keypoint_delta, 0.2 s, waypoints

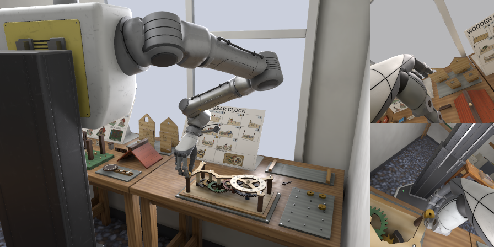R 0 511 1029, 1 100 0, -61 0 -79, 15, tips 16 35 134, 27 67 136, 6 66 135, -11 44 64. L -285 237 1386, 0 100 0, -33 0 -94, 104, tips 9 10 133, 25 -112 135, 6 -113 135, -11 -113 131. Base. Camera 607, -1 29 96, 100 2 0

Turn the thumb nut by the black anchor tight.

R502501499496500479501500520t502517494i498491497m500491497r500501498 L500500500 B500500500
